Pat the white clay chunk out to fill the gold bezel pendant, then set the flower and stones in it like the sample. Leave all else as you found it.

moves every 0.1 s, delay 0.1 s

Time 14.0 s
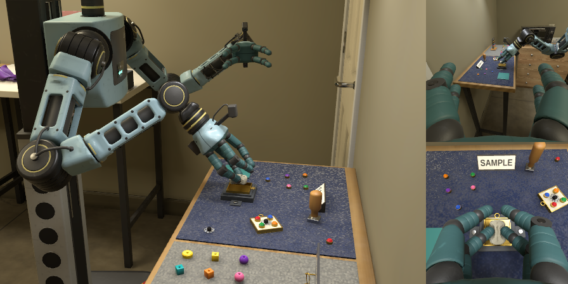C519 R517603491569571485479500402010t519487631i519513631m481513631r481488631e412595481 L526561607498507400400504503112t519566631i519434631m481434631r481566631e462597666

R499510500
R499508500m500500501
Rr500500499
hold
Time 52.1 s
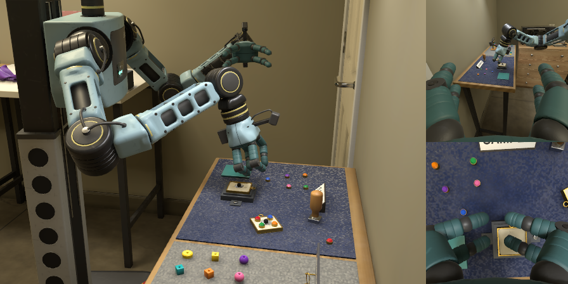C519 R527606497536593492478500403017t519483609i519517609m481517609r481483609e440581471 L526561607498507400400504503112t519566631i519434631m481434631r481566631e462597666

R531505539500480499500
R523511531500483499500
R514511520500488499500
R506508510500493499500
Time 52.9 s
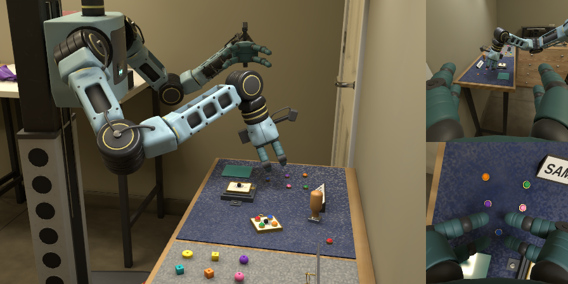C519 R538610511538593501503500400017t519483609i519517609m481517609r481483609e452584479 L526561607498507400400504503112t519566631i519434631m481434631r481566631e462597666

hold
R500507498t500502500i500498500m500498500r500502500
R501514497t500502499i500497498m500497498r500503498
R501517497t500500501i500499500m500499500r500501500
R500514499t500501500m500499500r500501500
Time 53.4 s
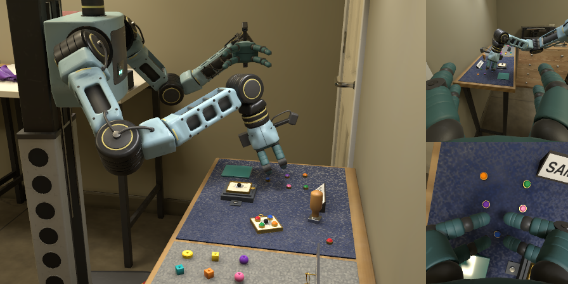C519 R539613510538593501503500400014t519485609i519515608m481515609r481485608e452585479 L526561607498507400400504503112t519566631i519434631m481434631r481566631e462597666

R499509500i500500501r500500501
R499505501
hold
hold
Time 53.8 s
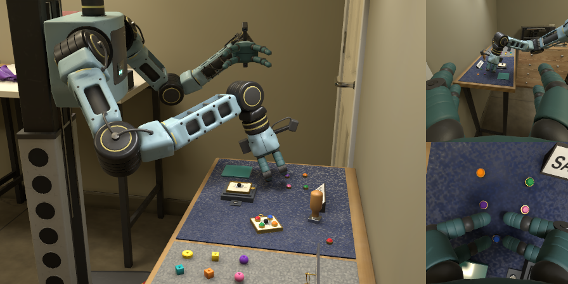C519 R539616510538593501503500400014t519485609i519515609m481515609r481485609e451586479 L526561607498507400400504503112t519566631i519434631m481434631r481566631e462597666

R499500500
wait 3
Rt500505500i500495500m500495500r500505500
hold
Rt500505500i500495500m500495500r500505500
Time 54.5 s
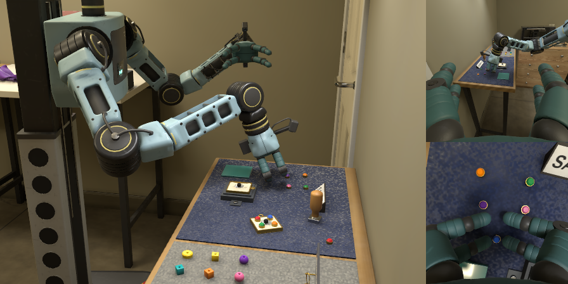C519 R539616510538593501503500400011t519487609i519514609m481514609r481486609e451586479 L526561607498507400400504503112t519566631i519434631m481434631r481566631e462597666

Rt500505500i500495500m500495500r500505500
Rt500505500i500495500m500495500r500505500
Rt500504500i500495500m500495500r500505500
Rt500500499i500499498m500498498r500502498
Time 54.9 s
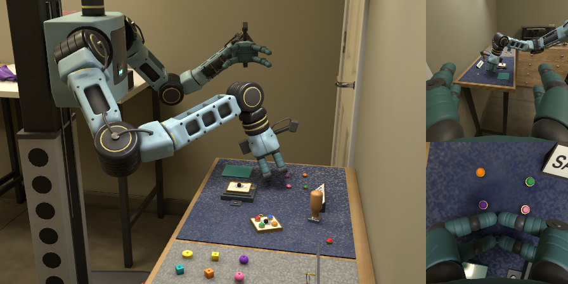C519 R539616510538593501503500400000t519493609i519508609m481509610r481491610e451586479 L526561607498507400400504503112t519566631i519434631m481434631r481566631e462597666

Ri500499498r500503497
hold
hold
Rt500502498i500497497m500495496r500504496
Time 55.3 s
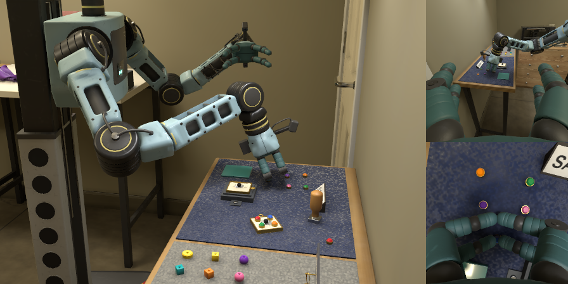C519 R539616510538593501503500400000t519493608i519507608m481509610r481491610e451586479 L526561607498507400400504503112t519566631i519434631m481434631r481566631e462597666

Ri500496497m500494496r500506496
Rt500501499i500498498m500496497r500504497
R499496500t500500501i500500501m500497498r500502498
R499491500500501500500i500500501
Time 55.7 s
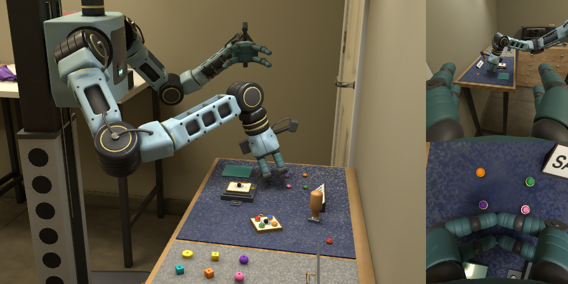C519 R539616510538593501503500400000t519493607i519506608m481509609r481491609e451586479 L526561607498507400400504503112t519566631i519434631m481434631r481566631e462597666

R497481497500507500500i500499500
R495473492500514500500i500499499
R489471483500521500500t500502499i500497498m500495497r500505497e501496497
R483475475500524500500t500501499i500498498m500496497r500504497
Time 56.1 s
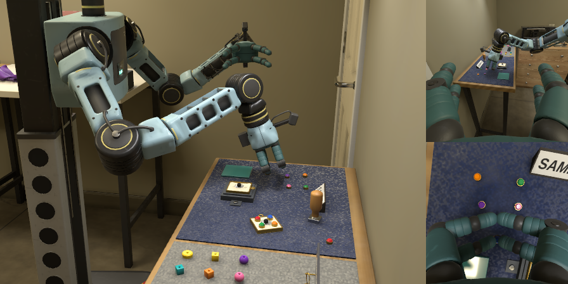C519 R538610508538593498494500400000t519493609i519507609m481509609r481491609e452584478 L526561607498507400400504503112t519566631i519434631m481434631r481566631e462597666

R477483468500525500500i500499499m500497498r500503498e486489483
R474490463500525500500i500500499e480485478
R472495461500525500500
R472499461500525501500
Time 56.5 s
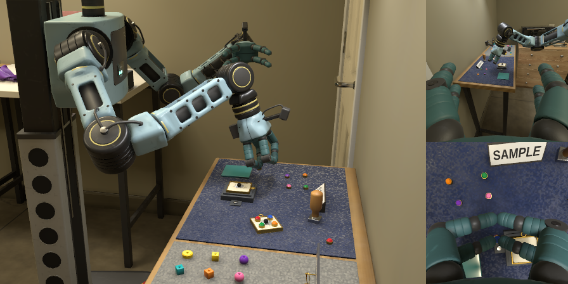C519 R531605497536593488467500406000t519493608i519507608m481509609r481491609e448582474 L526561607498507400400504503112t519566631i519434631m481434631r481566631e462598666

R474502464500524501500
R477505469500522501500
R484504479499515500500
hold
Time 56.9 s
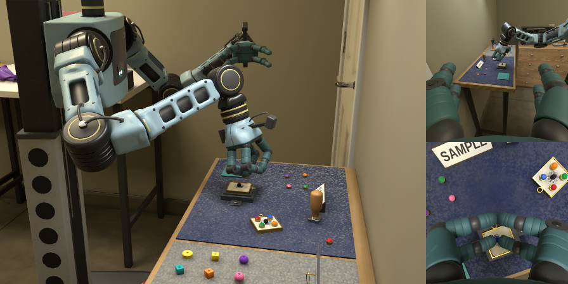C519 R523606486531593480443501418000t519493608i519507608m481509609r481491609e440578468 L526561607498507400400504503112t519566631i519434631m481434631r481566631e462598666

R496500497499503500500
R498500500
hold
hold
R499506500
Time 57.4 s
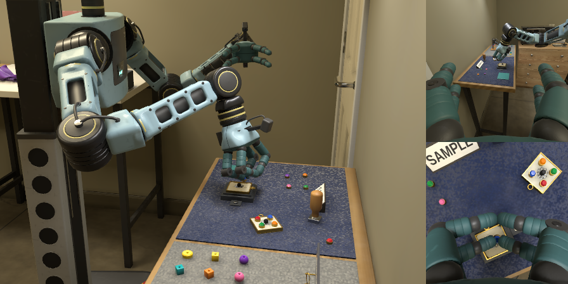C519 R522606484530593477440500420000t519493608i519507608m481509609r481491609e438577467 L526561607498507400400504503112t519566631i519434631m481434631r481566631e462598666

R500511499
R500514499
R500513500
R499510500
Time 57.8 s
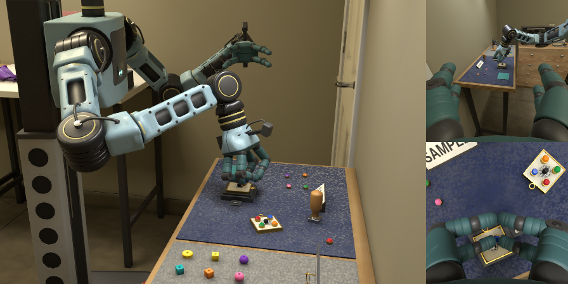C519 R522609484530593477440500420000t519493608i519507608m481509609r481491609e437578468 L526561607498507400400504503112t519566631i519434631m481434631r481566631e462598666

R499508501
R499505501
hold
hold
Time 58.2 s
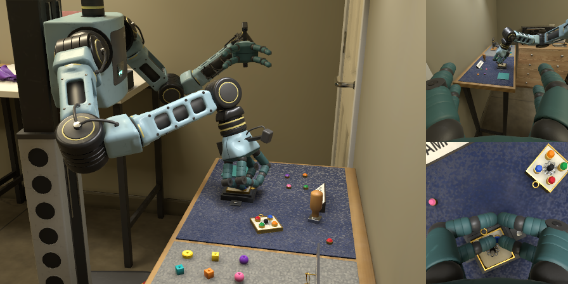C519 R522612484530593477440500420000t519493608i519507608m481509609r481491609e436578468 L526561607498507400400504503112t519566631i519434631m481434631r481566631e462598666

hold
hold
R499499500t500499500m500498499r500502499
R499498500t500496500i500503500m500501499r500499499
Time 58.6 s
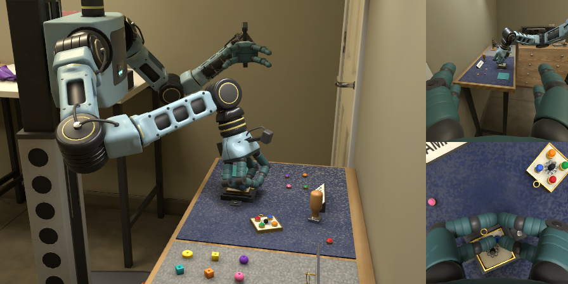C519 R522612484530593477440500420000t519493608i519507608m481509609r481491609e436578468 L526561607498507400400504503112t519566631i519434631m481434631r481566631e462598666

R499497500500500500500t500493501i500506501m500504500r500495500
R499497500t500493501i500507501m500506500r500494500
R499494500r500494501
R500491501r500497500
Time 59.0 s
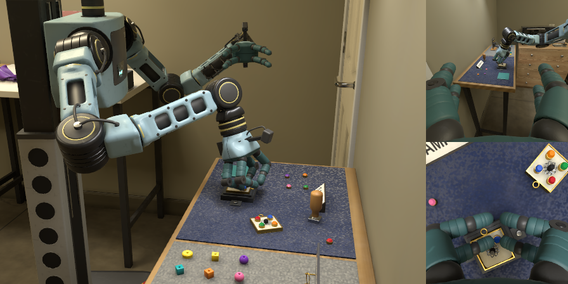C519 R522612484530593478440500420009t519487609i519512609m481512609r481488609e436578468 L526561607498507400400504503112t519566631i519434631m481434631r481566631e462598666

R508486504499498498500r500499500
R519483508498495496500
R534484514497492494500e528508515
R546489518496490492500e534511520
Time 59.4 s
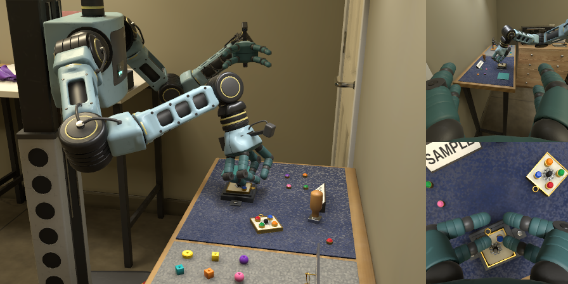C519 R524608484532592477441500419013t519485609i519515609m481515609r481485609e439578468 L526561607498507400400504503112t519566631i519434631m481434631r481566631e462598666

R554493521495489491500e538511524
R557496522494489490500e537509525
R556498523494489490500
R553501522495489490500
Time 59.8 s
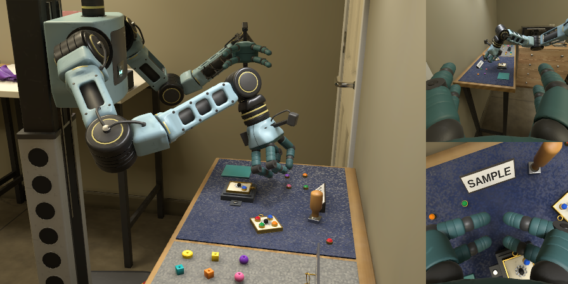C519 R541606490542588477451501413014t519485609i519515609m481515609r481485609e450581475 L526561607498507400400504503112t519566631i519434631m481434631r481566631e462598666

R543507518496490491500
R531511513497492493500
R517510507498495495500
R507506504
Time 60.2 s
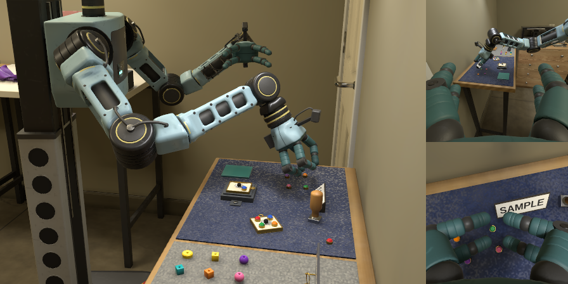C519 R556607496552583478460500408014t519485609i519515609m481515609r481485609e459582482 L526561607498507400400504503112t519566631i519434631m481434631r481566631e462598666

R502502502499499498500
hold
hold
hold
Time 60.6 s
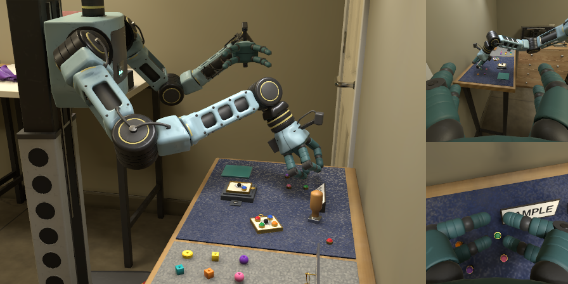C519 R559609497554581478462500407014t519485609i519515609m481515609r481485609e459583482 L526561607498507400400504503112t519566631i519434631m481434631r481566631e462598666

R499507499
R500514498
R500517498
R500514499
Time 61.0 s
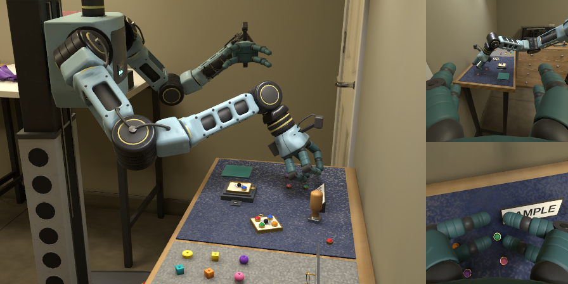C519 R559611496554581478463500407014t519485609i519515609m481515609r481485609e459583482 L526561607498507400400504503112t519566631i519434631m481434631r481566631e462598666

R499509500
R499505500
hold
hold
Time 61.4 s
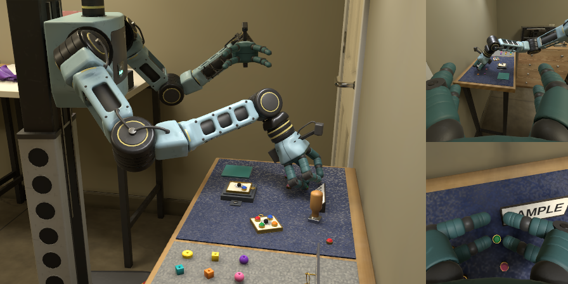C519 R559615496554581478463500407014t519485609i519515609m481515609r481485609e458584483 L526561607498507400400504503112t519566631i519434631m481434631r481566631e462598666

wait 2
Rt500505500i500495500m500495500r500505500
hold
Rt500505500i500495500m500495500r500505500
Rt500505500i500495500m500495500r500505500
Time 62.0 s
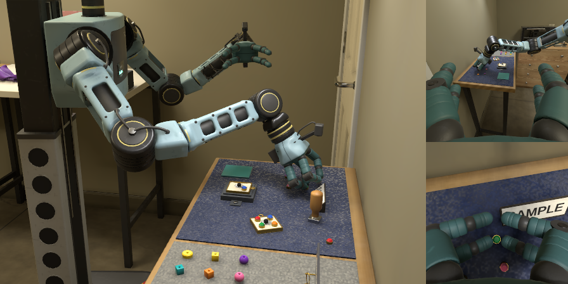C519 R559615496554581478463500407007t519489609i519512609m481512609r481488609e458584483 L526561607498507400400504503112t519566631i519434631m481434631r481566631e462598666

Rt500505500i500495500m500495500r500505500
Rt500505500i500495500m500495500r500505500
Rt500500499i500499499m500498499r500502499
Rt500500498i500499498m500498497r500502497
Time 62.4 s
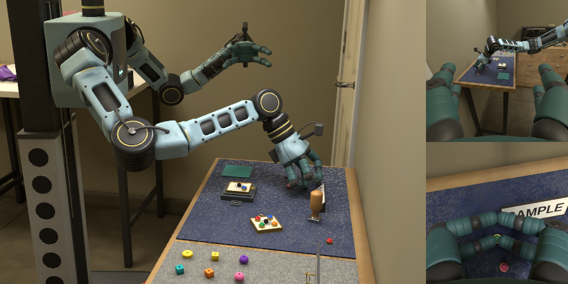C519 R559615496554581478463500407000t519494610i519507610m481509610r481491610e458584483 L526561607498507400400504503112t519566631i519434631m481434631r481566631e462598666

hold
hold
hold
R499496501
R498491500
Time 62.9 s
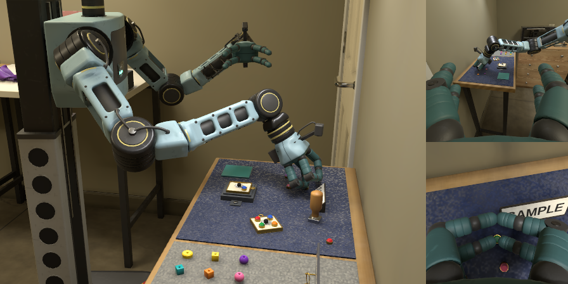C519 R559615496554581478463500407000t519493608i519507608m481509609r481491609e458584483 L526561607498507400400504503112t519566631i519434631m481434631r481566631e462598666

R495480500500502500500
R488471499500504500500
R471469497500507500500e489497489
R452474495500509500500e476498481
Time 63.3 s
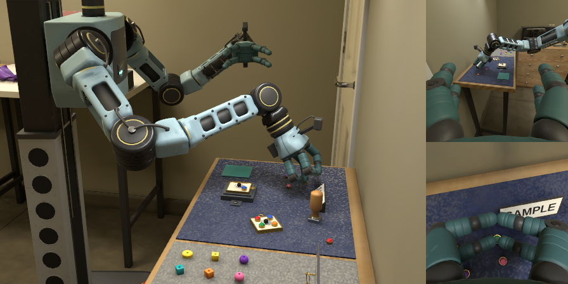C519 R558610496554581477461500408000t519493608i519507608m481509609r481491609e458583482 L526561607498507400400504503112t519566631i519434631m481434631r481566631e462598666

R437483493500511500500
R430491492500512500500e457485466
R428497492500512500500e455477465
R430500492500511501500
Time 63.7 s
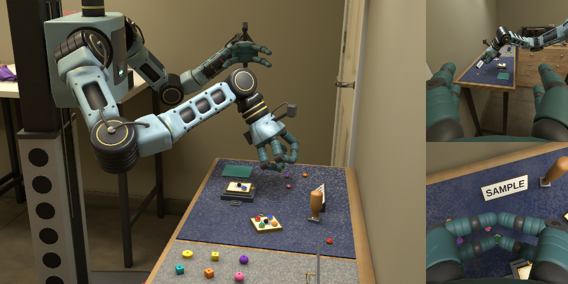C519 R541603494552581472451501413000t519493608i519507608m481509609r481491609e448581474 L526561607498507400400504503112t519566631i519434631m481434631r481566631e462598666

R439504494500510501500
R451505496500508502500
R469505498
hold
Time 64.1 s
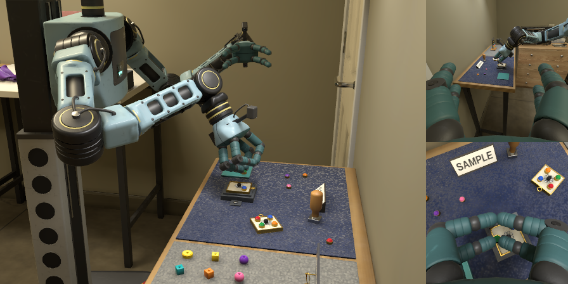C519 R520604492549580466442501419000t519493608i519507608m481509609r481491609e434572464 L526561607498507400400504503112t519566631i519434631m481434631r481566631e463598666

R493501500
hold
hold
hold
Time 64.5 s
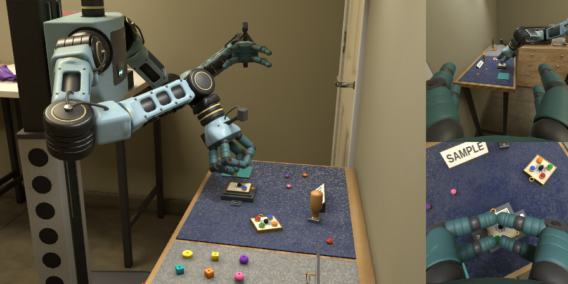C519 R517605492547581465440500420000t519493608i519507608m481509609r481491609e432570463 L526561607498507400400504503112t519566631i519434631m481434631r481566631e463598666

hold
R500506500
R501512500
R500514500
R500513500
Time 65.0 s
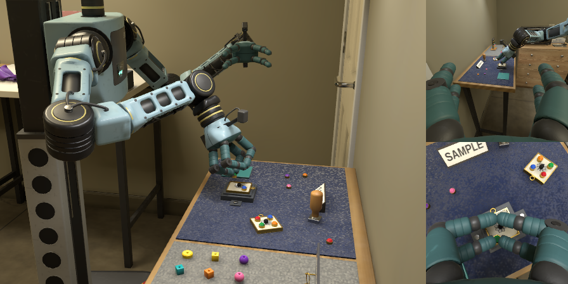C519 R517607492547581465440500420000t519493608i519507608m481509609r481491609e432570463 L526561607498507400400504503112t519566631i519434631m481434631r481566631e463598666

R499510500
R499508500
hold
hold
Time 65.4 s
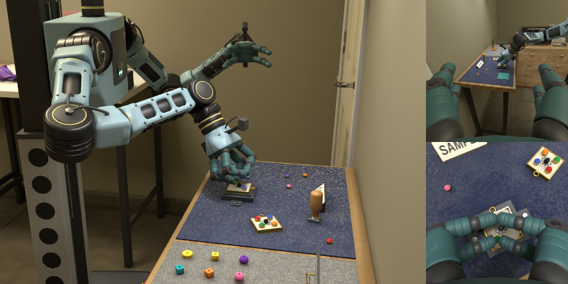C519 R517610491547581465440500420000t519493608i519507608m481509609r481491609e431571463 L526561607498507400400504503112t519566631i519434631m481434631r481566631e462598666

hold
hold
hold
hold
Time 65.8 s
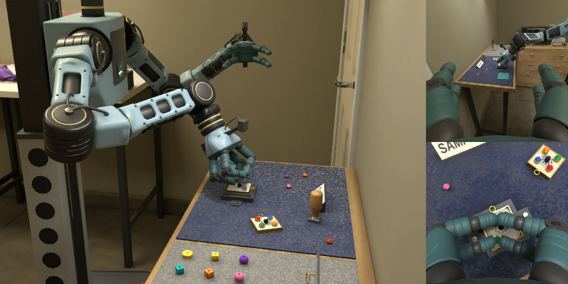C519 R517611492547581465440500420000t519493608i519507608m481509609r481491608e431571463 L526561607498507400400504503112t519566631i519434631m481434631r481566631e463598666

hold
R499499500
R500498500t500498501i500501500m500499500r500501500
Rt500495500i500505500m500503500r500497500
R499497500t500492501i500508501m500505501r500494501
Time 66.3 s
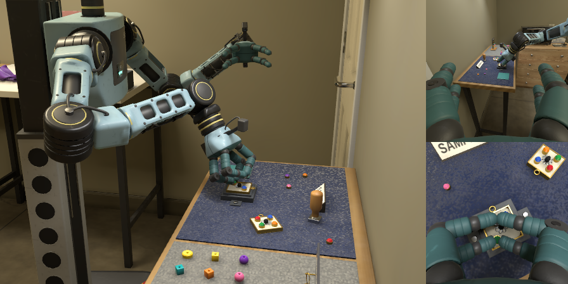C519 R517611492547581465440500420000t519493608i519507608m481509609r481491608e431571463 L526561607498507400400504503112t519566631i519434631m481434631r481566631e463598666

R499495500m500506501
R499490500
R501478498m500502500
R504467494
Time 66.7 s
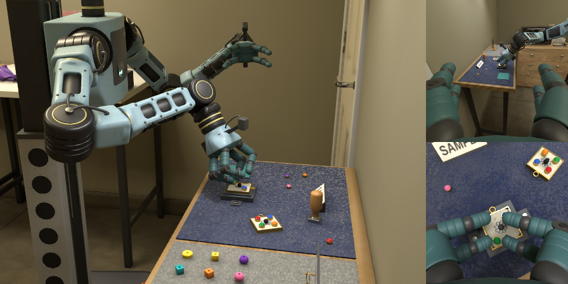C519 R517610491547581465440500420013t519485609i519514609m481515609r481486609e431571463 L526561607498507400400504503112t519566631i519434631m481434631r481566631e463598666

R513462481500499499500
R524465468
R533476456500498500500e507495500
R538486449
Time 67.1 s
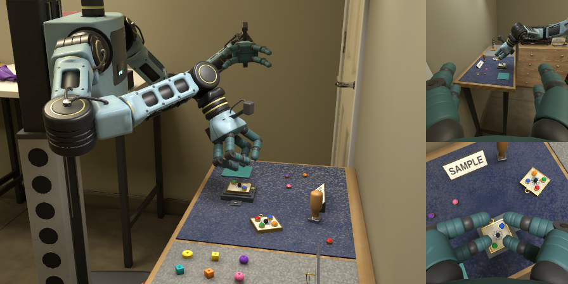C519 R521599487547581465440500420014t519485609i519515609m481515609r481485609e433567462 L526561607498507400400504503112t519566631i519434631m481434631r481566631e462598666

R540495446499498500500
R541498444
R541500444499498499500
R542500444
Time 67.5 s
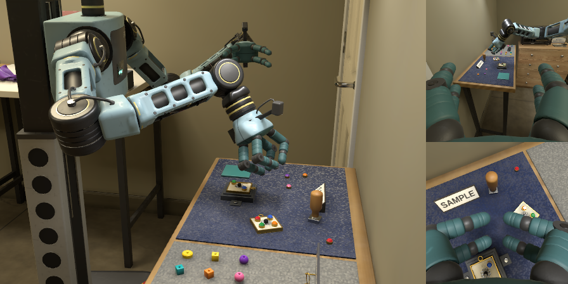C519 R534596469547582466442500419014t519485609i519515609m481515609r481485609e437568463 L526561607498507400400504503112t519566631i519434631m481434631r481566631e462597666

R541503444
R541507446499498499500
R539515449
R535523454
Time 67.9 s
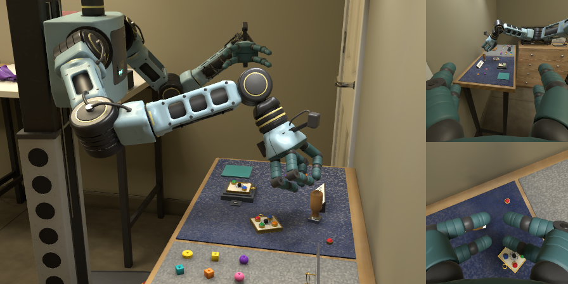C519 R547597451548582467443500418014t519485609i519515609m481515609r481485609e446570467 L526561607498507400400504502112t519566631i519434631m481434631r481566631e462597666

R526529466498499499500
R515531480
R506523491
R501513497
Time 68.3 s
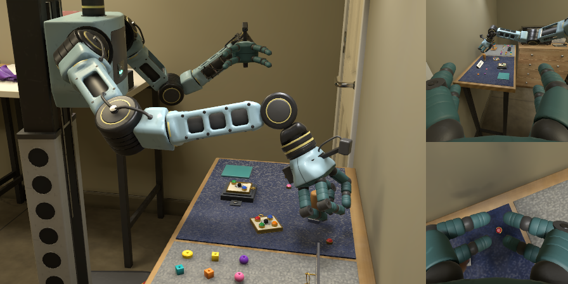C519 R557605438548582468445500417014t519485609i519515609m481515609r481485609e456571472 L526561607498507400400504502112t519566631i519434631m481434631r481566631e462597666

hold
hold
hold
hold
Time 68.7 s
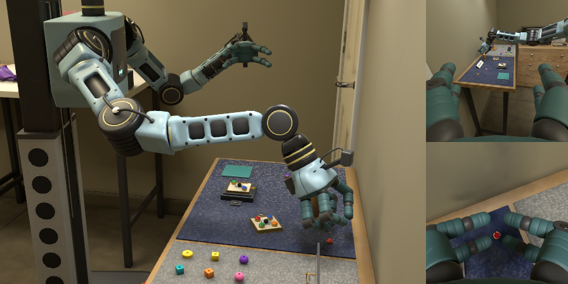C519 R558608437549581467445500417014t519485609i519515609m481515609r481485609e456572473 L526561607498507400400504503112t519566631i519434631m481434631r481566631e462597666

R500507500500499500500
R501514499
R501517499
R500514500500500499500
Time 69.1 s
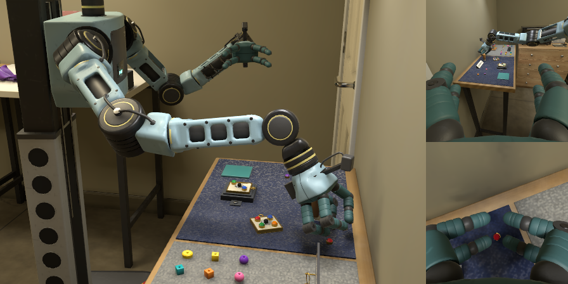C519 R558611436549581468445500416014t519485609i519515609m481515609r481485609e457572474 L526561607498507400400504503112t519566631i519434631m481434631r481566631e462597666

R499509501
R499505501
hold
hold
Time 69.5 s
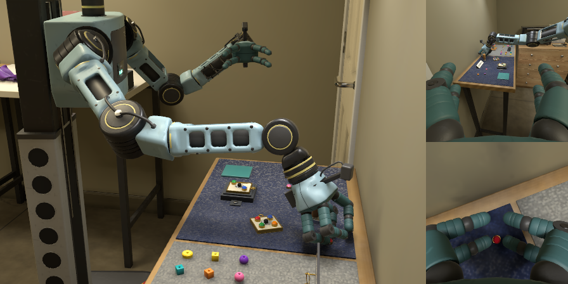C519 R558615436549581468445500416014t519485609i519515609m481515609r481485609e457573474 L526561607498507400400504503112t519566631i519434631m481434631r481566631e462597666

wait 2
Rt500505500i500495500m500495500r500505500
hold
Rt500505500i500495500m500495500r500505500
Rt500505500i500495500m500495500r500505500
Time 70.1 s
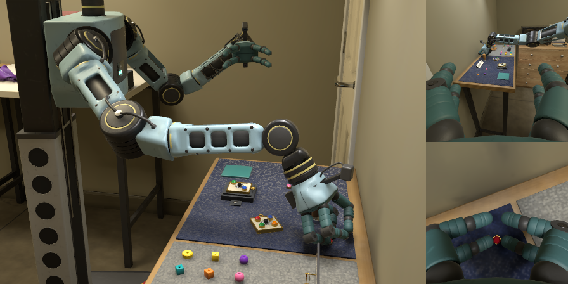C519 R558615436550581468445500416007t519488609i519512609m481512609r481488609e457573474 L526561607498507400400504503112t519566631i519434631m481434631r481566631e462597666

Rt500505500i500495500m500495500r500505500
Rt500505500i500495500m500499500r500501500
Rt500500499i500499499m500498498r500502498
Ri500499498m500497497r500503497
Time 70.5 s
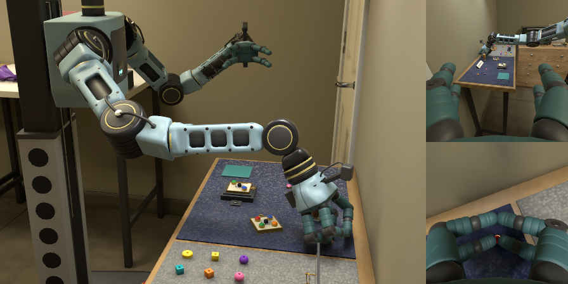C519 R558615436550581468445500416000t519494610i519507610m481509610r481491610e457573474 L526561607498507400400504503112t519566631i519434631m481434631r481566631e462597666

hold
Rt500501498i500498497r500504497
Rt500503498i500496497m500494496r500506496
hold
Rt500500501i500500499m500497498r500503498
Rt500499500i500501500
hold
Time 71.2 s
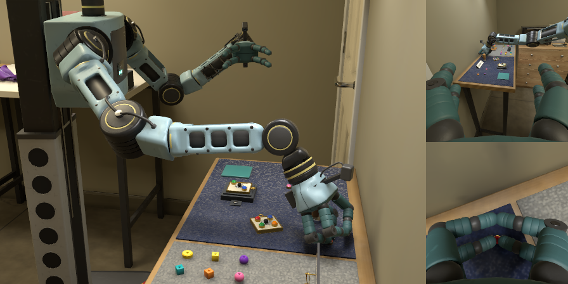C519 R558615436549581468445500416000t519493608i519507608m481509609r481491610e457573474 L526561607498507400400504503112t519566631i519434631m481434631r481566631e462597666

Ri500499500
Rt500502499i500497498m500495496r500505496
R499498501t500503498i500496497m500494495r500506495
R499495501m500494496
R499489501500499500500t500500501i500500501m500497498r500503498
R499477502500496500500i500500501e501497499
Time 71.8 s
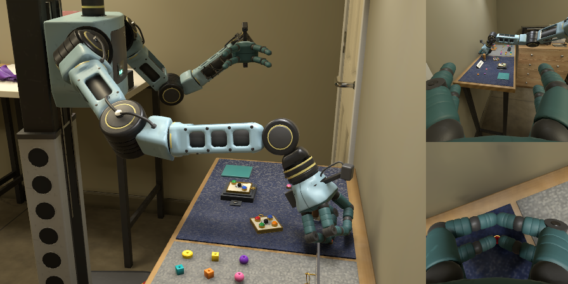C519 R559614436550581468445500416000t519494607i519506607m481509609r481491609e457573474 L526561607498507400400504503112t519566631i519434631m481434631r481566631e462597666

R499464502500492500500
R499449502500487500500t500500499i500500499
R499437502500484500500
R499429503500482500500t500502498i500497497m500495496r500505496
